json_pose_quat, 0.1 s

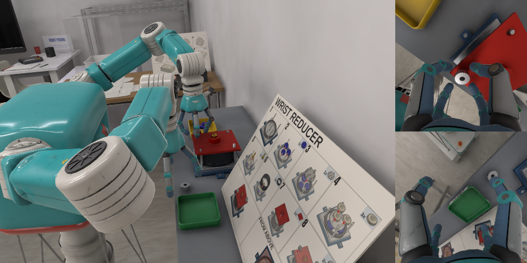R 336 -210 110, -1 1 -100, 100 -4 -1, 121, tips 0 -67 123, 67 0 123, 0 67 123, -67 0 124. L 428 51 95, 0 0 -100, 100 -2 0, 45, tips 0 29 123, 29 0 123, 0 -30 123, -29 0 123. Base. Camera 363 -820 510, 7 90 -43, 99 -11 -8
{"right": {"position": [0.336, -0.210, 0.110], "rotation": [0.005, -0.720, -0.694, 0.000], "gripper": 0.121, "thumb": [0.000, -0.067, 0.123], "index": [0.067, 0.000, 0.123], "middle": [0.000, 0.067, 0.123], "ring": [-0.067, 0.000, 0.124]}, "left": {"position": [0.428, 0.051, 0.095], "rotation": [0.000, 0.714, 0.700, -0.002], "gripper": 0.045, "thumb": [0.000, 0.029, 0.123], "index": [0.029, 0.000, 0.123], "middle": [0.000, -0.030, 0.123], "ring": [-0.029, 0.000, 0.123]}, "base": [0.000, 0.000, 0.000]}

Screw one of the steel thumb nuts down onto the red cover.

{"right": {"position": [0.337, -0.210, 0.110]}, "left": {"position": [0.429, 0.051, 0.095], "rotation": [0.000, 0.511, 0.859, -0.002], "gripper": 0.044, "thumb": [0.000, 0.028, 0.123], "ring": [-0.030, 0.000, 0.123]}}
